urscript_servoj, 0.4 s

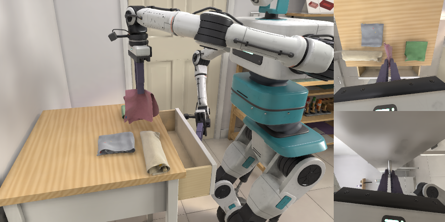R joints 26 61 -106 99 41 51 -93, 257 -110 705, 41 91 -8, -17 0 -99, 10. L joints 104 -11 -95 49 105 -94 68, 511 -85 966, 0 0 -100, 14 -99 0, 8. Torso joints 304. Base. Camera 602 778 1270, -20 -89 -41, -98 22 0
servoj([0.4623, 1.0699, -1.8578, 1.7219, 0.7149, 0.8890, -1.6279]) # right
rq_move(235) # right
servoj([1.8158, -0.1893, -1.6496, 0.8493, 1.8321, -1.6357, 1.1814]) # left
rq_move(239) # left
set_torso([0.304])
set_base([0.000, 0.000, 0.0000])

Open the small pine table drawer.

servoj([0.4242, 1.0870, -1.8855, 1.7346, 0.6478, 0.9191, -1.6348]) # right
rq_move(240) # right
servoj([1.8164, -0.1879, -1.6493, 0.8523, 1.8322, -1.6352, 1.1829]) # left
rq_move(242) # left
